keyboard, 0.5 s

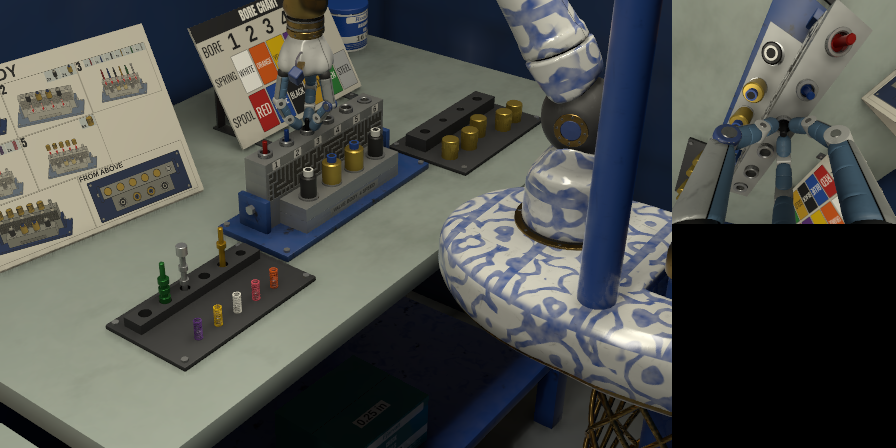R -53 785 1628, -1 100 -1, -79 0 62, 14, tips 0 -15 146, 13 8 146, -13 7 146. Base. Camera 938, 0 52 86, 100 1 0

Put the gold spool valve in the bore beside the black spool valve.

> a16 r34 s31 z4 thumb 0 -2 0 index 2 1 0 middle -2 1 0
